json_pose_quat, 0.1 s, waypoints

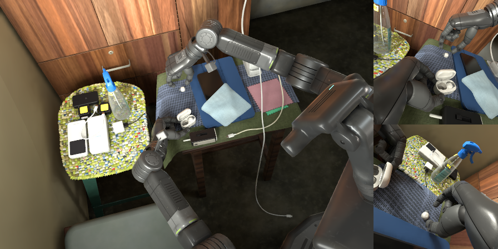R 778 -232 562, 2 1 -100, 73 68 2, 18, tips 15 24 124, 15 70 125, 6 44 73, -10 40 66, -21 39 60. L 692 -105 543, -39 -76 -53, -90 42 5, 12, tips 15 -28 124, 15 -66 125, 6 -45 62, -10 -43 56, -22 -42 51. Camera 289 363 1633, 31 -38 -87, -85 -52 -8
{"right": {"position": [0.778, -0.232, 0.562], "rotation": [0.007, 0.399, 0.917, 0.011], "gripper": 0.018, "thumb": [0.015, 0.024, 0.124], "index": [0.015, 0.070, 0.125], "middle": [0.006, 0.044, 0.073], "ring": [-0.010, 0.040, 0.066], "little": [-0.021, 0.039, 0.060]}, "left": {"position": [0.692, -0.105, 0.543], "rotation": [0.423, 0.480, -0.730, 0.242], "gripper": 0.012, "thumb": [0.015, -0.028, 0.124], "index": [0.015, -0.066, 0.125], "middle": [0.006, -0.045, 0.062], "ring": [-0.010, -0.043, 0.056], "little": [-0.022, -0.042, 0.051]}}

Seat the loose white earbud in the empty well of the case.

{"right": {"position": [0.773, -0.228, 0.563], "rotation": [0.006, 0.398, 0.917, 0.010], "thumb": [0.015, 0.025, 0.124], "index": [0.015, 0.069, 0.126], "middle": [0.006, 0.044, 0.074], "little": [-0.021, 0.039, 0.059]}, "left": {"rotation": [0.422, 0.483, -0.727, 0.244], "gripper": 0.000, "thumb": [0.015, -0.037, 0.122], "index": [0.016, -0.058, 0.123], "little": [-0.021, -0.041, 0.052]}}
